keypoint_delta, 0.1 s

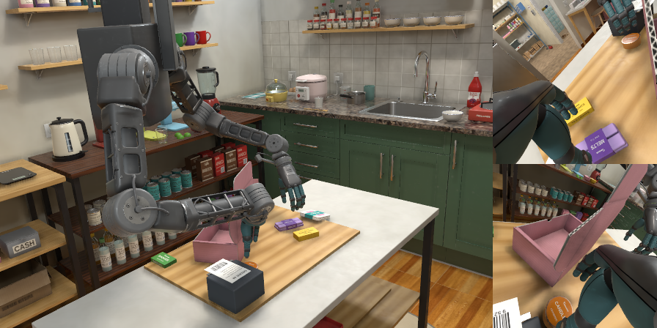R -44 662 1207, -13 99 0, 0 0 100, 74, tips 15 2 124, 21 91 126, 4 91 125, -12 92 122. L 111 662 1503, 1 100 0, -38 0 92, 63, tips 15 -8 124, 21 -86 126, 4 -86 125, -12 -87 122. Base. Camera 768, -2 32 95, 100 7 0

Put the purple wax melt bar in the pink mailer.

R502510500500500504500500495t500500500i500500500m500500500r500500500 L498510500500500501500500501t500500500i500500500m500500500r500500500 B500500500
